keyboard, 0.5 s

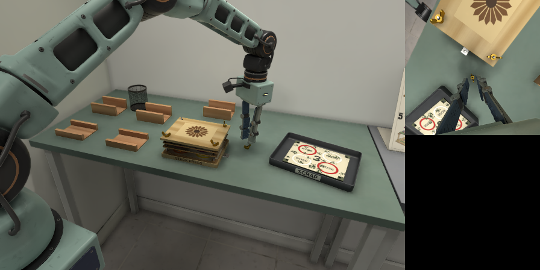R 149 427 730, 0 100 0, -51 0 86, 23. Base. Camera 478, 1 51 86, 100 -1 0

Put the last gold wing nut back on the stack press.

> d1 f13 w1
